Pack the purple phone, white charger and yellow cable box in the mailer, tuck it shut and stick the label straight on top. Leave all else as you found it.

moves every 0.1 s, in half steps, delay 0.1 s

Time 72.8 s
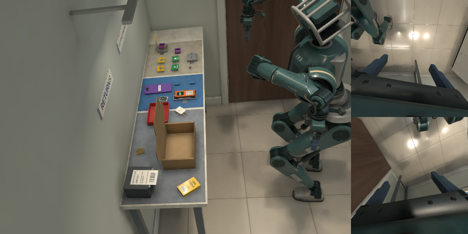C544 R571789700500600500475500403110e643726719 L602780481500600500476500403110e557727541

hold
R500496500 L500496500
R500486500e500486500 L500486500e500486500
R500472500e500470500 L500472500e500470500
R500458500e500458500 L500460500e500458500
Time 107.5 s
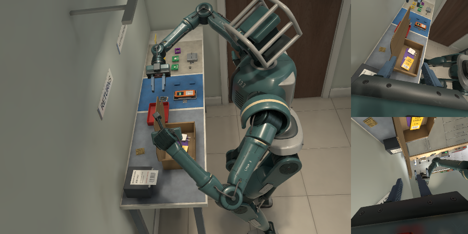C544 R444754550496535406600500495038e507713641 L456758484499568574600496506068e509766412

L428548458460518506500e451454521
L453536475469512505500e468460511
L476520487482504503500e485476503
hold
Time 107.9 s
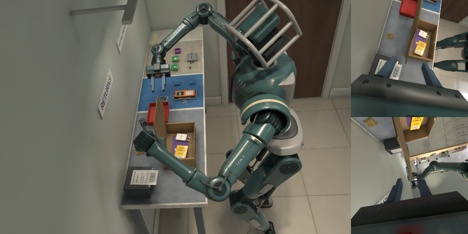C544 R444754550496535406600500495038e507713641 L442767477503584555600499495068e499757417

hold
L500500500498500501500
R499502498 L500502503498500501470
R498506487 L500514510
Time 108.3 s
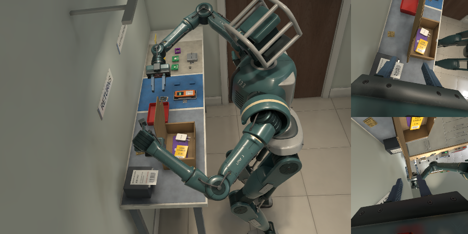C544 R444754550496535406600500495038e507713641 L442767476503584554600500495068e499757416

R497512472 L500530520
R498516460500502500500 L499544530
R498518452 L500550534
R499516457 L501546532500502500500
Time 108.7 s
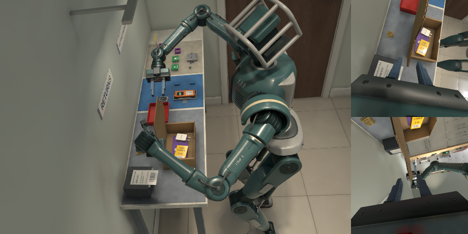C544 R444757544495535406600500495038e504714638 L442774481503584554600500495038e499760417

R498512467 L502536523
R500506483 L501520512
R499502496
R500500500
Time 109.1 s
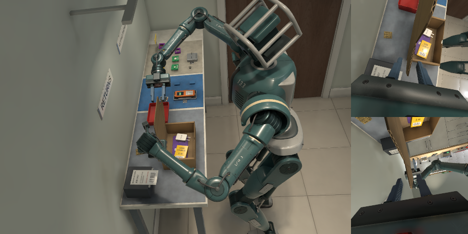C544 R444759538495535406600500495038e501715635 L442780485503584554600500495038e499763419

hold
R500500500500500500462 L500500500500500500462
hold
hold
hold
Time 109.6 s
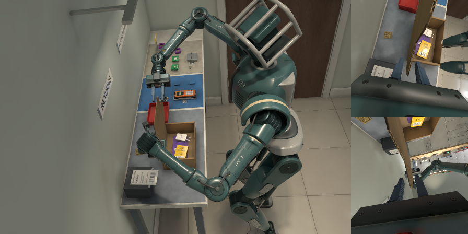C544 R443759538495535406600500495024e501715635 L442780485503584554600500495026e499763419

hold
hold
hold
hold
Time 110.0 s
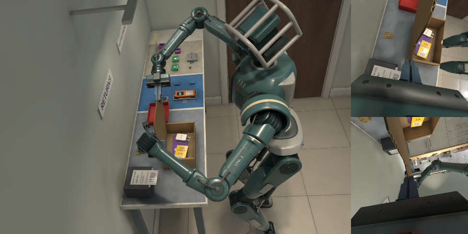C544 R443759538495535406600500495002e501715635 L442780485503584554600500495002e499763419

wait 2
R500500500501500502500
R503500500501502509500
R506500501500502517500
R509502499501500529500
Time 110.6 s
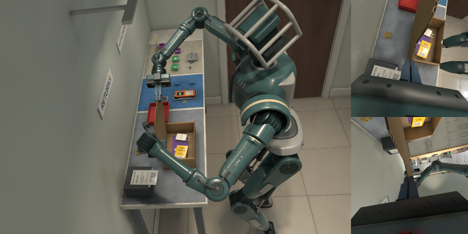C544 R444759538493535407600505495002e502715636 L442780485503584554600500495002e499763419

R512502499502500538500
R517504500502500550500
R519508499503500559500
R520512500504500571500
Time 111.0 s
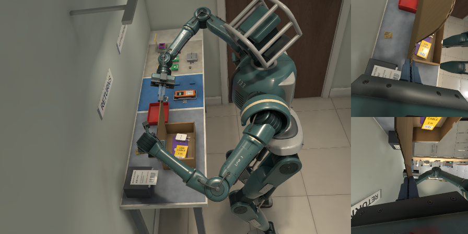C544 R447759538484533407595532495002e505718640 L442780485503584554600500494002e499763419

R520514500503500576500
R519518499503500576500
R517520500503500576500
R514522500502500578500
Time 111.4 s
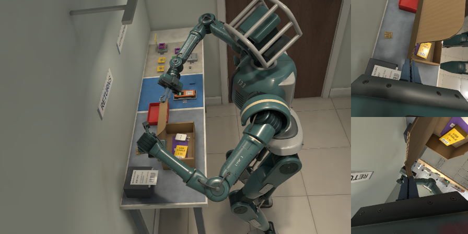C544 R451762537469523408565576497002e510731647 L442780485502584554600501495002e499763419

R512524499503500579500
R509526499504500578500e533612498
R504526499503500576500e535610487
R500526497504500578500
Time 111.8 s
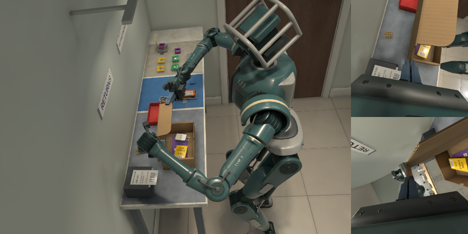C544 R454767537462506408516599500002e517754649 L442780485502585553600501495002e499763419

R498526497503502576500
R494524499502502572500
R492520499503502566500
R492516499504502556500
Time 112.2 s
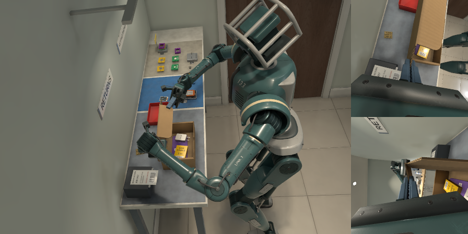C544 R453772537464488407464593502002e525776643 L442780485502585553600500495002e499763419

R493512497503502545500
R495510496502502533500
R496506498501502522500
R499504498501500512500
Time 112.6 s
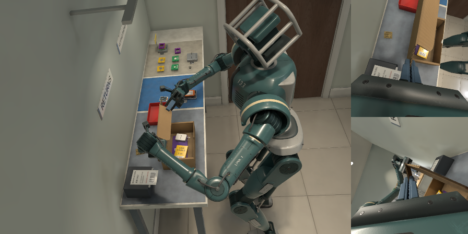C544 R452775537469479407439579503002e527786636 L442780485503585553600500495002e499763419

R499500498
hold
hold
R499500498500500500536
hold
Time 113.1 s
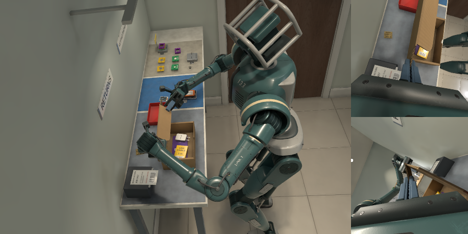C544 R452775537470478407436577503002e527787635 L442780485503585553600500495002e499763419

hold
R500502500
hold
hold
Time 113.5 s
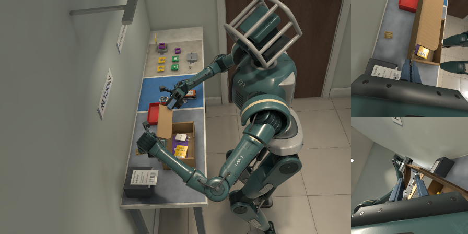C544 R452775537470478407436577503035e527787635 L442780485503585553600500495002e499763419

R501500502500500497500
R502500503500500490500
R505496511499500478500
R508494519500500466500
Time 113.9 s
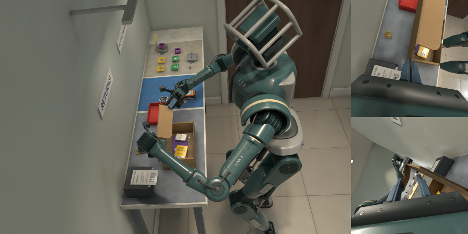C544 R452775537469480407440580503038e528785637 L442780485503585553600500495002e499763419

R516492533500498458500
R526492553499498457500
R542496561497500472500
R560500560496498498500
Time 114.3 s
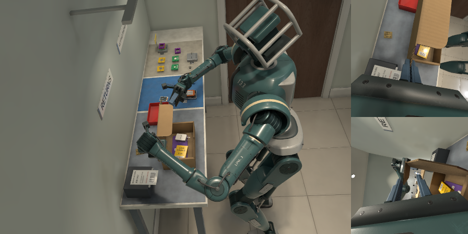C544 R455774544465488407463593502038e531777645 L442780485503585553600500495002e499763419

R579504562496496525500
R591502575498492546500e594480528
R588502585512486551500e574442538
R573504588532478541500
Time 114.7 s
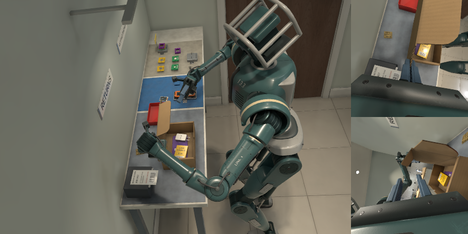C544 R473774560470482406448586500038e552768655 L442780485503585553600500495002e499763419

R549504578548470529500
R527504565554466520500
R506502550554464518500
R492500537555462515500
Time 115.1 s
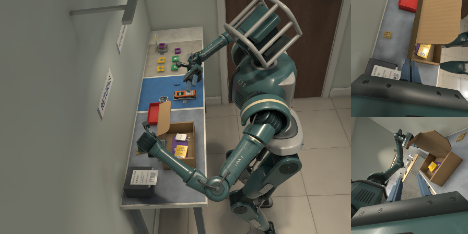C544 R482775575492511401432572513038e551750661 L442780485503585553600500495002e499763419

R477500526553462516500
R463498517552462517500
R450494502550460521500
R439490490547460525500
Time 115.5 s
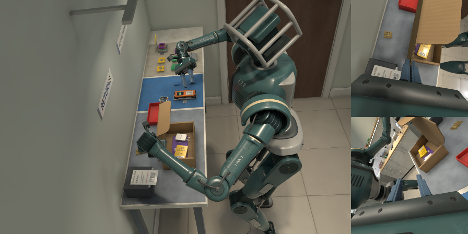C544 R476774580515547413420557517038e534760655 L442780485503585553600500495002e499763419

R426486472543462533500
R413484454539468541500
R403482437532476548500
R402484425525484551500
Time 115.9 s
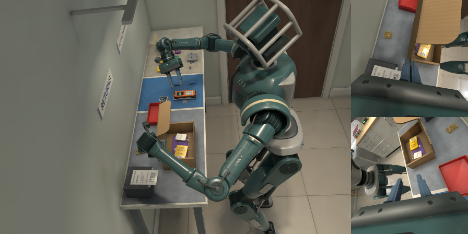C544 R462772574521572434407535509038e512760644 L442780485503585553600500495002e499763419

R418494426518492546500
R444506439512496533500
R467524455505498521500
R485542462501500512500
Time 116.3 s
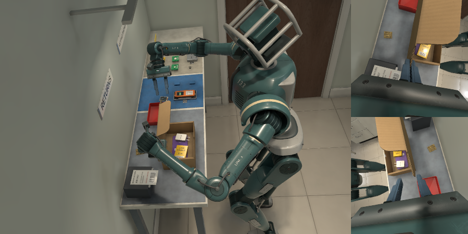C544 R446770560502585447400505504038e498757632 L442780485503585553600500495002e499763419

R497548468
R500544473
R499528481
R500514493
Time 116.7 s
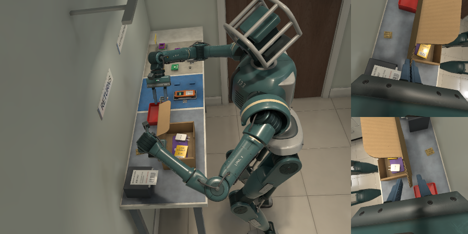C544 R444780553498585448400500504038e497762628 L442780485503585553600500495002e499763419

hold
hold
hold
R500500500500500500462
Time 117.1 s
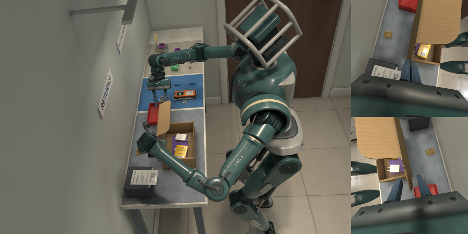C544 R444781552498585447400500504038e497762628 L442780485503585553600500495002e499763419

hold
hold
hold
hold
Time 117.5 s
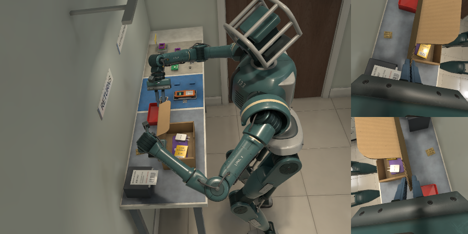C544 R444781552498585447400500504010e497762628 L442780485503585553600500495002e499763419

hold
hold
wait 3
R502500499500504500500 L501500502500496500500
R503498498500512500500 L503500500502490499500
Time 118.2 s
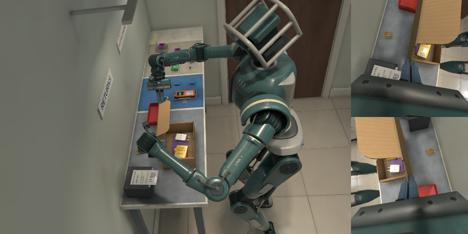C544 R444781552498585447400500504002e497762628 L442780485503585553600500495002e499763419

R506500495500522500500 L506500501500482500500
R510500493500532500500 L508500501500474500500
R514500492500544500500 L511502502500464500500
R516500491499554498500 L513502505500454500500
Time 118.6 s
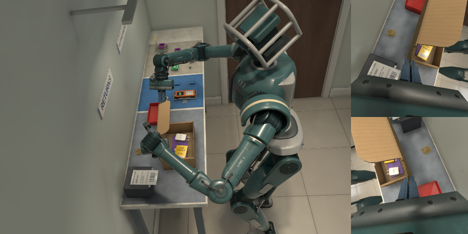C544 R445781552488585449402499522002e499763630 L443780485495585553599500510002e502763417

R516500488500560497500 L515502507500448500500
R517500486500564497500 L516502508502444499500
R517500486500566497500 L515502511500442500500
R516500484500566497500 L515502511500440500500
